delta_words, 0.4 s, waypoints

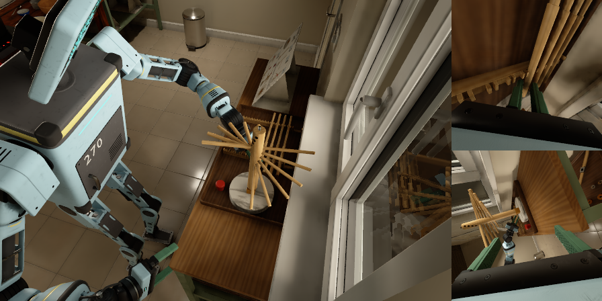R -171 857 267, 63 37 68, -25 93 -28, 110. L 130 953 705, 54 65 -53, 67 -72 -20, 17. Base. Camera 1815, -1 78 62, 100 1 0

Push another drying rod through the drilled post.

R right 0 L right 6 down 8 near 7 tipaway 0 B500500500
